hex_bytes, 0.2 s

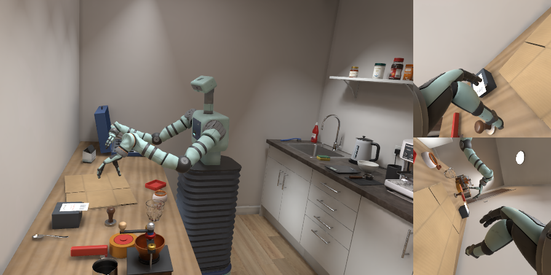R -602 531 1881, -29 76 -59, 31 -50 -81, 57, tips 13 5 105, 18 74 105, 3 74 105. L -436 546 1409, 2 100 -7, 88 1 48, 81, tips 13 10 103, 18 -89 104, 3 -90 105. Base. Camera 733, 2 21 98, 100 -9 0

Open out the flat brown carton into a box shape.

8307D08558008008004A980080080080080080080080080080680E870800800800000800800800800800800800800800800800800
